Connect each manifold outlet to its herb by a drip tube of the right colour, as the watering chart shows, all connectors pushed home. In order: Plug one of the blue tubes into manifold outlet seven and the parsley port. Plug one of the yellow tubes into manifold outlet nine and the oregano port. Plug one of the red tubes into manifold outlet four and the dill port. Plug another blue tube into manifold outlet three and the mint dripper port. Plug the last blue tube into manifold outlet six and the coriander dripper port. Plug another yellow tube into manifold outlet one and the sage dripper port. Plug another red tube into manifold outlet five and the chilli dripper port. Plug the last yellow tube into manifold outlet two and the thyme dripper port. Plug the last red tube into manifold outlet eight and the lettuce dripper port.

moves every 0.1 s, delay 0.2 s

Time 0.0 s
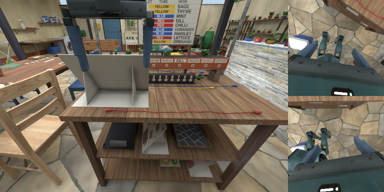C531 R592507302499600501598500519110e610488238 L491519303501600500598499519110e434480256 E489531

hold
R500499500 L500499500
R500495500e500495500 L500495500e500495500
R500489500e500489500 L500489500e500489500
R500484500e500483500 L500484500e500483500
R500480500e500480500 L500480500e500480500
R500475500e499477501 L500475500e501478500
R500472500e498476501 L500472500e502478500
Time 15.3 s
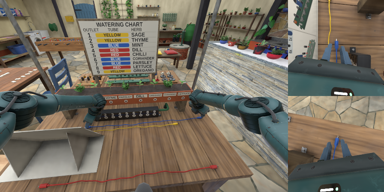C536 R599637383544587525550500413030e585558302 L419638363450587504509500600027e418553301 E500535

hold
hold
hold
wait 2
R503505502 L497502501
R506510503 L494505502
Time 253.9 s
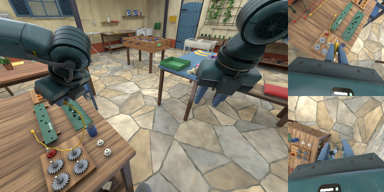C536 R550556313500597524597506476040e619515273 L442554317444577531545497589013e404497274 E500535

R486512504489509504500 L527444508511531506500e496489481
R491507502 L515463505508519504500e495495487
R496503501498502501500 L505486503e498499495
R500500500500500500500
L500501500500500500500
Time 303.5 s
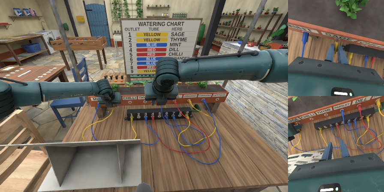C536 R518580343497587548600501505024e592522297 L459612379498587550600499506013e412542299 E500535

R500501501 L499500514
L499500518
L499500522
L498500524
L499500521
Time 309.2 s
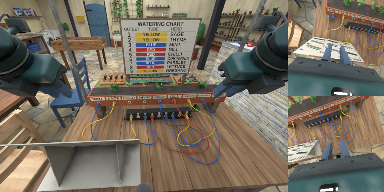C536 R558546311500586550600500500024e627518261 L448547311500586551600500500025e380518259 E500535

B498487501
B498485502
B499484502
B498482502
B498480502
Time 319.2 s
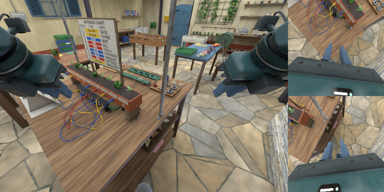C536 R558546311500586550600500500024e627518261 L448547311500586551600500500025e380518259 E500535

B533459545
B534459544
B533459544
B533460543
B532461543
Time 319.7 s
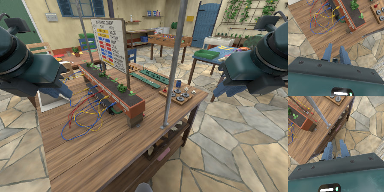C536 R558546311500586550600500500024e627518261 L448547311500586551600500500025e380518259 E500535

B531461542
B531462541
B530463540
B530464540
B528464539
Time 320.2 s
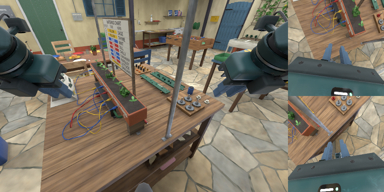C536 R558546311500586550600500500024e627518261 L448547311500586551600500500025e380518259 E500535

B527466537
B526467535
B526468534
B524469533
B523471531
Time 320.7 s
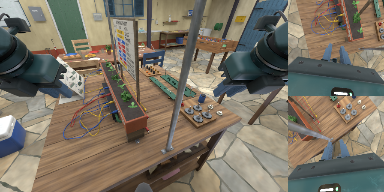C536 R558546311500586550600500500024e627518261 L448547311500586551600500500025e380518259 E500535

B522473530
B521475528
B519476526
B517477524
B516479522
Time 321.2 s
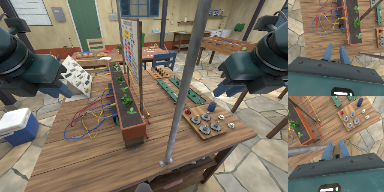C536 R558546311500586550600500500024e627518261 L448547311500586551600500500025e380518259 E500535

B514481520
B513483518
B511485516
B510488513
B508490511
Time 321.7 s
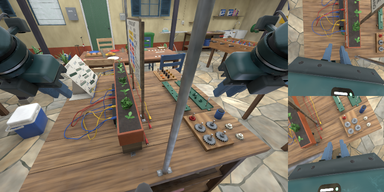C536 R558546311500586550600500500024e627518261 L448547311500586551600500500025e380518259 E500535

B507491509
B505493507
B504495505
hold
hold
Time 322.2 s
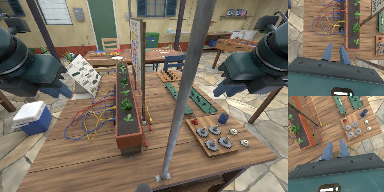C536 R558546311500586550600500500024e627518261 L448547311500586551600500500025e380518259 E500535

hold
hold
hold
R500501501500500500513
R497505504500498500500
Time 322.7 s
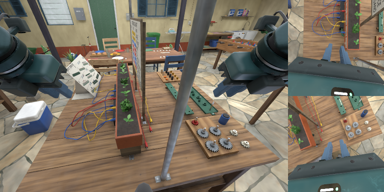C536 R558546311500586550600500500024e627518261 L448547311500586551600500500025e380518259 E500535

R492511508500496500500
R486520514500492500500
R481529521501489500500
R476537527501486501500
R472542531501484501500
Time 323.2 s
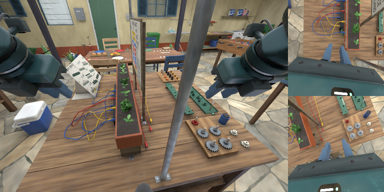C536 R555550314497586550600500506037e626519264 L448547311500586551600500500025e380518259 E500535

R470545532501483501500e488514525
R470545532502483501500e486515525
R470545532503483501500e485517525
R471545531503484501500
R471546531504485503500
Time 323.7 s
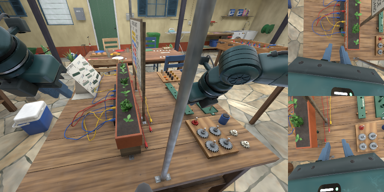C536 R541571330483586549594500533037e621527276 L448547311500586551600500500025e380518259 E500535

R472547530505485504500
R472547529506486505500
R473547529507487505500e483527517
R473547528508488506500e481528516 Le500502501
R474547527508489506500e479529515
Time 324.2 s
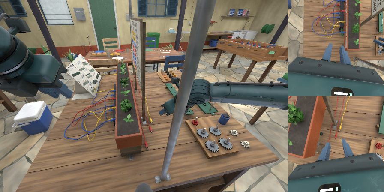C536 R527595346466581548582501557037e612539288 L448547311500586551600500500025e380518259 E500535

R477546524507490505500e480529512
R482544519505492504500
R488542513503495503500
R493539508502497502500
R498534504
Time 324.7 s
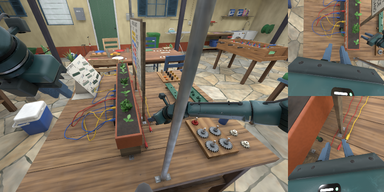C536 R514619358450572549570500572037e602554295 L448547311500586551600500500025e380518259 E500535

R500528501
R500520500
R500513500
R500506501
hold
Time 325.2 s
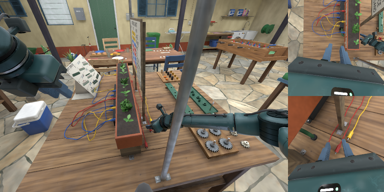C536 R512636360447570548568500573037e597564295 L448547311500586551600500500025e380518259 E500535

hold
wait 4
R501501500
R501504500500499500500
R501506500
R500505500501499500500
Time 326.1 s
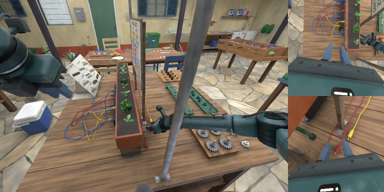C536 R512637361447570549568500573037e596566295 L448547311500586551600500500025e380518259 E500535

R501506500501499500500
R501506500
R500507500
R500506500
R500506500
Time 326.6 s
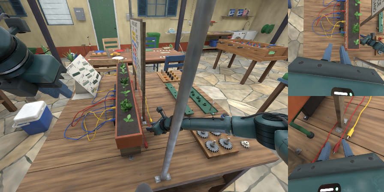C536 R513640361447569548567499574037e596567295 L448547311500586551600500500025e380518259 E500535

R500506500
R500506500
R500506500
R500506500
R500500500
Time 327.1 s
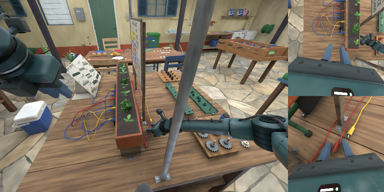C536 R513644361447569548567500574037e595569295 L448547311500586551600500500025e380518259 E500535

hold
hold
hold
hold
hold
R499500500500500500463
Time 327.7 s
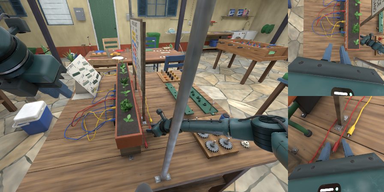C536 R513644361447569548567500574037e595569295 L448547311500586551600500500025e380518259 E500535

hold
hold
hold
hold
hold
hold
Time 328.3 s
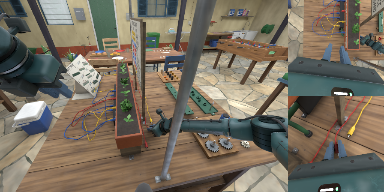C536 R513644361447569548567499574014e594569295 L448547311500586551600500500025e380518259 E500535

hold
R507497494
R514494488
R523491480499505500500
R529492475499511500500
R534494472500517500500
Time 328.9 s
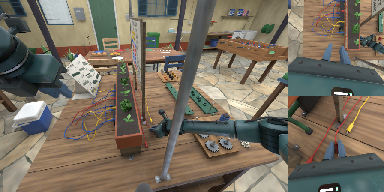C536 R517642358447570549567500574013e598569293 L448547311500586551600500500025e380518259 E500535

R536496472501520500500
R537497472501521500500
R537497472500521500500
R536498472500522500500e520505470
R535499472500521500500e516502474
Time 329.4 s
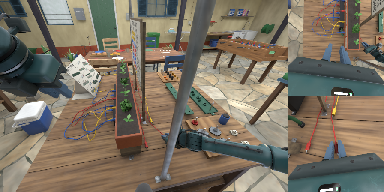C536 R535640343465570563587500549013e615578275 L448547311500586551600500500025e380518259 E500535

R530503476500518500500
R523507481500513500500
R512510490500507500500
R504511496
R500508500
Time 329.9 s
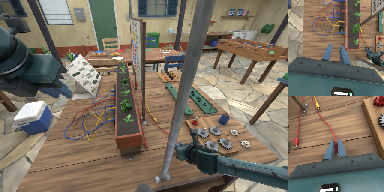C536 R550641330486570570598500520013e622580261 L448547311500586551600500500025e380518259 E500535

hold
hold
hold
R500500500500500500512
hold
hold
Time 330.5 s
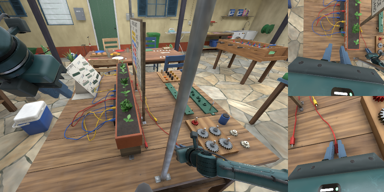C536 R550644330486570570598500519013e622581260 L448547311500586551600500500025e380518259 E500535

hold
R500497499
R500493497
R501485494
R502476491
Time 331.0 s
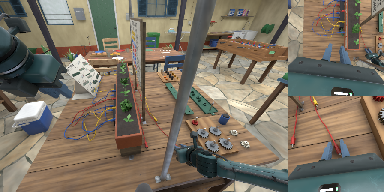C536 R550643330486570570598500519025e622581260 L448547311500586551600500500025e380518259 E500535

R502471489500498499500
R501469489499494498500
R500473491498488497500
R499479495498482496500
R497486498497476495500
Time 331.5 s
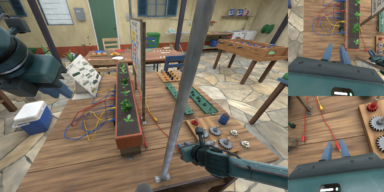C536 R551630325484571569597498525025e626575258 L448547311500586551600500500025e380518259 E500535

R496491500497472494500e508474501
R496494501497471493500
R497495501497470492500
R497495501496469492500
R497494501496469493500
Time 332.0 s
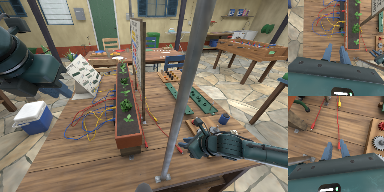C536 R549623324464577553575491565025e631562257 L448547311500586551600500500025e380518259 E500535

R497494500496469493500
R498495499496469493500
R498495499496469493500
R498494499496470493500
R499494500497470492500
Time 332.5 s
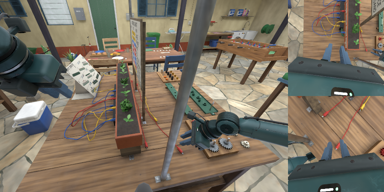C536 R548620324453585524529490595025e630556263 L448547311500586551600500500025e380518259 E500535

R500494500497469492500
R501495500496469493500
R501495501496469494500e482496525
R501496501497469495500e481496524
R501498501497469496500e481498522
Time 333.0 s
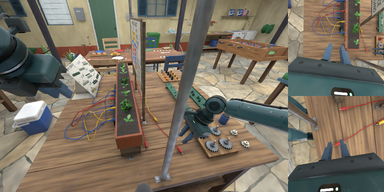C536 R548617324460591493474496597025e623555274 L448547311500586551600500500025e380518259 E500535

R501500501497470498500
R501502502497469500500
R501503503497469501500
R501504503496469502500
R501504503496469502500
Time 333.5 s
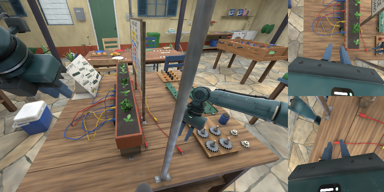C536 R549617325474592470427502568025e614554286 L448546311500586551600500500025e380518259 E500535

R501504503496469502500e476500517
R502505504496469502500
R502504504497469502500
R502507504497472501500
R502511504497476501500
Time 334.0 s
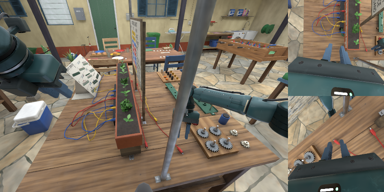C536 R549619327493588454402502519025e601556295 L448546311500586551600500500025e380518259 E500535

R501518503498481501500
R501525502499487501500
R501530501499493500500
R501530500500497500500e490510502
R500525500e493509500
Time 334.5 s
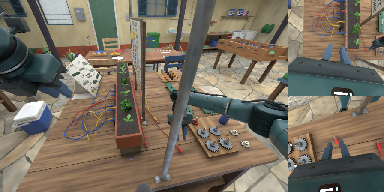C536 R550628329508587451401500484025e591560299 L448546311500586551600500500025e380518259 E500535

R500518500e495508500
R500511500
hold
hold
hold
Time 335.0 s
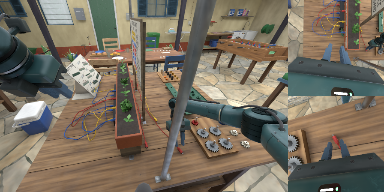C536 R550638329509587451402500482025e588565299 L448547311500586551600500500025e380518259 E500535

R500500500
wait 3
R500501498500496500500
R501502496499491500500
R501502494499485501500
R501503494500481501500
R502503495500483500500
R501502496500488500500
